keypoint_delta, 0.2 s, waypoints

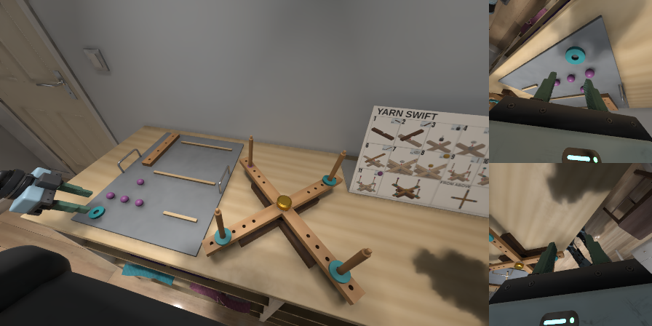R 448 257 91, -21 97 -11, 48 0 -87, 56. L -468 409 276, 44 86 26, -50 -1 87, 53. Base. Head 14 43. Camera 488, 0 68 73, 100 0 0

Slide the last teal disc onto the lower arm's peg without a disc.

R500500502499500499500500499 L496500501497502499498501499 B500500500 E499499
